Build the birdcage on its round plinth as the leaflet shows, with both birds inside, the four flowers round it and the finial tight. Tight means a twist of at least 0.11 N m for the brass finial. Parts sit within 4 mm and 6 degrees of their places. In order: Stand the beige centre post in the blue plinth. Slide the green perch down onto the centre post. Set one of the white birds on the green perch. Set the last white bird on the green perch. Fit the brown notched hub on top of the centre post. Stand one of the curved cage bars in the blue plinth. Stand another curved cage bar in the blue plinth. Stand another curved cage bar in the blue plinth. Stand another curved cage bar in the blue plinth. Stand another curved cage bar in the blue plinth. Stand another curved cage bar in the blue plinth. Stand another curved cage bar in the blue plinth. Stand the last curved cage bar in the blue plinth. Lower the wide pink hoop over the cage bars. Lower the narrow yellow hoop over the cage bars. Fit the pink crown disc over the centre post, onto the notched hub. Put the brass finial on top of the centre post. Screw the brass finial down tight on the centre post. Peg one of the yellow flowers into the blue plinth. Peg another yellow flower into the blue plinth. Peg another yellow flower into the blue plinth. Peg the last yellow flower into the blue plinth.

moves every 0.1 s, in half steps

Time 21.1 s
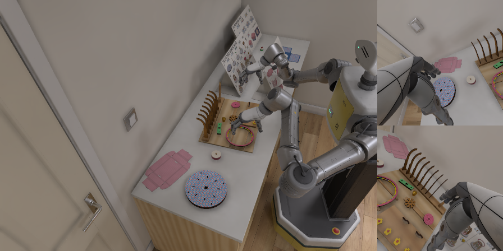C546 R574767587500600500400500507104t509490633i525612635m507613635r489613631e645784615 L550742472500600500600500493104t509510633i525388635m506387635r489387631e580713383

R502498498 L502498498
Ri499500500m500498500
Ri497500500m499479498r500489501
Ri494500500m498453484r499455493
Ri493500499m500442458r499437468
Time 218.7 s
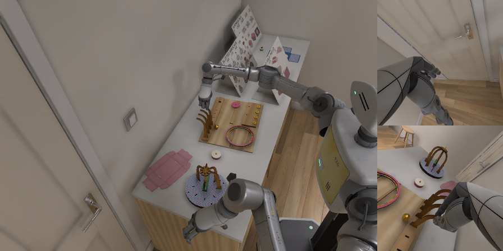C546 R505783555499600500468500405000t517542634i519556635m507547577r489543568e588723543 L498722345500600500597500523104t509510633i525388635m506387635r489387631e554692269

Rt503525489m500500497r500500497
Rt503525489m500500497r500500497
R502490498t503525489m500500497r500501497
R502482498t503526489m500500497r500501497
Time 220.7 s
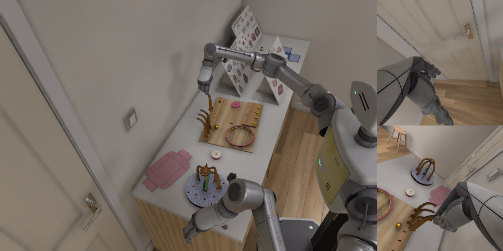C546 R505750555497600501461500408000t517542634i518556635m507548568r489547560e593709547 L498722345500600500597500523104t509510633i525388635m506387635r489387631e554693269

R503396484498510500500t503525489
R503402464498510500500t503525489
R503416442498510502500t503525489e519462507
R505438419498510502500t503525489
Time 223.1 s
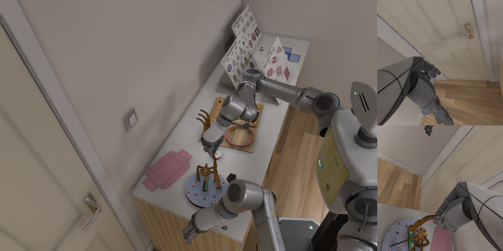C546 R507738432491600503423495436000t517542634i518556635m507548568r489547560e562714528 L498722345500600500597500523104t509510633i525388635m506387635r489387631e554693269

R505592463498508504500t503525489
R505602484500510504500t503525489
R504604498500510502500t503525489
R502598502500508502500t503525489
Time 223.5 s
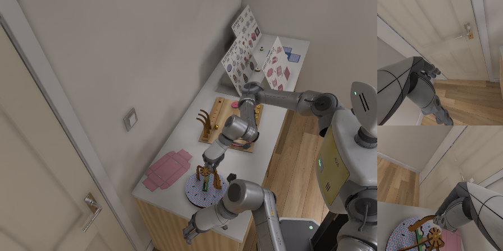C546 R507760429490599504419494442000t517542634i518556635m507548568r489547560e563732523 L498722345500600500597500523104t509510633i525388635m506387635r489387631e554693269

R502588502500508502500t503525489
R504574502t503525489
R504558502t503525489
R502544502t503525489
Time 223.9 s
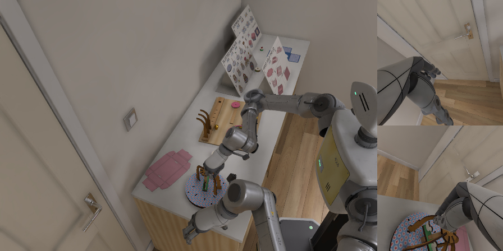C546 R507774429489599504418494444000t517542634i518556635m507548568r489547560e568743521 L498722345500600500597500523104t509510633i525388635m506387635r489387631e554693269

R502530500500500502500t503525489
R502514500t503525489
Rt503525489i505474486
Rt503525489
Rt503525489
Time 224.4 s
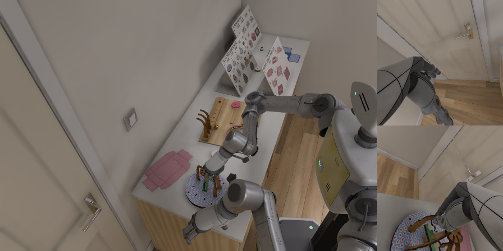C546 R507779429489599504418493444000t517542634i518556635m507548568r489547560e570746521 L498722345500600500597500523104t509510633i525388635m506387635r489387631e554693269

Rt503525489
Rt503525489
R502498504t503525489
R502500504t503525489
Rt503525489
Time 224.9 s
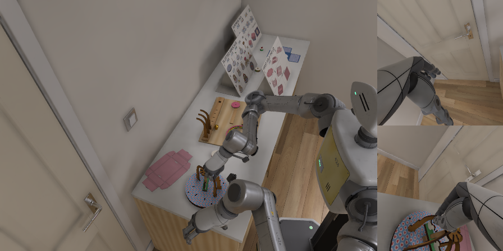C546 R507779429489599504418493444000t517542634i518556635m507548568r489547560e570746521 L498722345500600500597500523104t509510633i525388635m506387635r489387631e554693269

R502498502t503525489
Rt503525489
Rt503525489
Rt503525489
R504500500500500502500t503525489
R504502500t503525489
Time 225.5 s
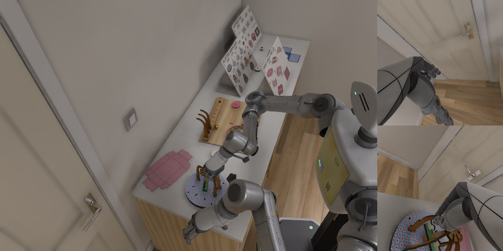C546 R507779429488599504418492444000t517542634i518556635m507548568r489547560e571746521 L498722345500600500597500523104t509510633i525388635m506387635r489387631e554693269

R502502502498500502500t503525489
R502502502t503525489
R502504502t503525489
R502506500t503525489
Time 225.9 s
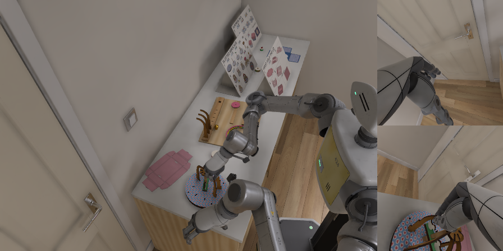C546 R507780430487599503418491444000t517542634i518556635m507548568r489547560e572747521 L498722345500600500597500523104t509510633i525388635m506387635r489387631e554693269

R502506500t503525489e496496498
R502506500t503525489
R502508502t503525489
R500510504t503525489i505474487
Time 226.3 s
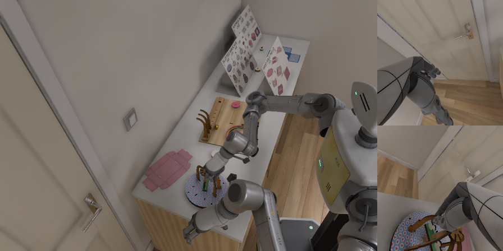C546 R507780429487599503418491444000t517542634i518556635m507548568r489547560e571747522 L498722345500600500597500523104t509510633i525388635m506387635r489387631e554693269

R498510506498502496500t503525489
R499508508t503525489
R497508508496500496500t502524489
R498510506496500496500t502524489
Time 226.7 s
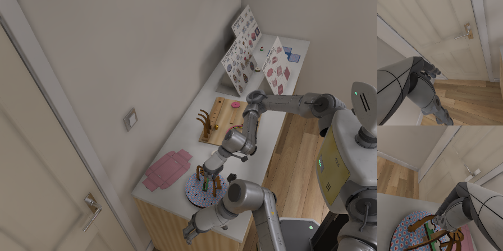C546 R506780431489599501417491445000t517543633i518556635m507548568r489547560e572746523 L498722345500600500597500523104t509510633i525388635m506387635r489387631e554693269

Rt502524489i505473486
R502506502t502525489
Rt503525489
Rt503525489
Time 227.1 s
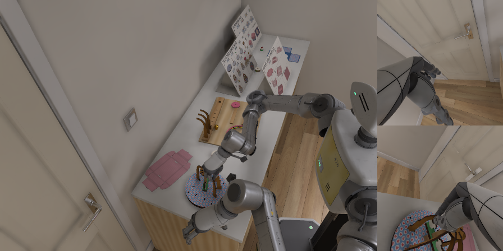C546 R506782431490599501417492445000t517542633i518556635m507548568r489547560e573746523 L498722345500600500597500523104t509510633i525388635m506387635r489387631e554693269

Rt503525489
Rt503525489
R498502504498500498500t503525489
R497506508496500496500t503525489
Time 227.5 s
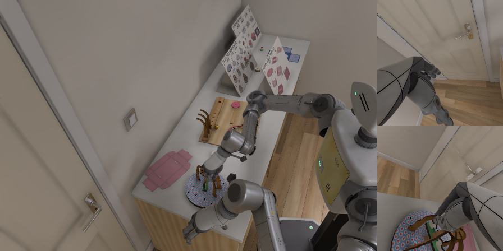C546 R506782431491600500417492445000t517542633i518556635m507548568r489547560e573746523 L498722345500600500597500523104t509510633i525388635m506387635r489387631e554693269

R497508510494500497500t503525489
R497506508t503525489
R498502504498500498500t503525489
Rt503525489
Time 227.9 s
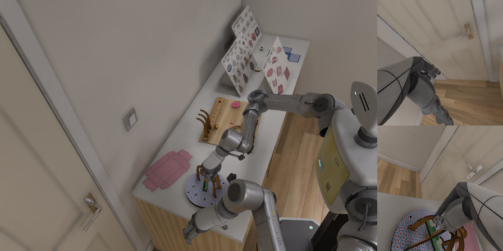C546 R505784432493600497417492445000t517542633i518556635m507548568r489547560e574746524 L498722345500600500597500523104t509510633i525388635m506387635r489387631e554693269

Rt503525489
Rt503525489
Rt503525489
Rt503525489
Rt503525489
R504500500t503525489
Rt503525489
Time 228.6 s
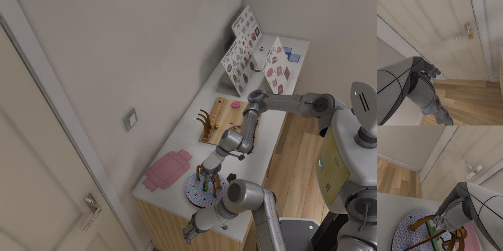C546 R505784432493600497417492445000t517542633i518556635m507548568r489547560e574746524 L498722345500600500597500523104t509510633i525388635m506387635r489387631e554693269

R502500500t503525489
Rt503525489
Rt503525489
Rt501513495i502486494
Rt500499500i500499500
Ri500501500
hold
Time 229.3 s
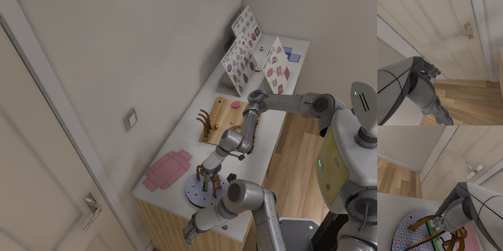C546 R505784432493600497417492445000t517540634i518557636m507548568r489547560e574746524 L498722345500600500597500523104t509510633i525388635m506387635r489387631e554693269

Rt500500499i500501500
Rt500499500
Rt500496500i500505500m500500501
Rt499493500i499509499m500500502r500498505
Rt499495501i499507500m500499508
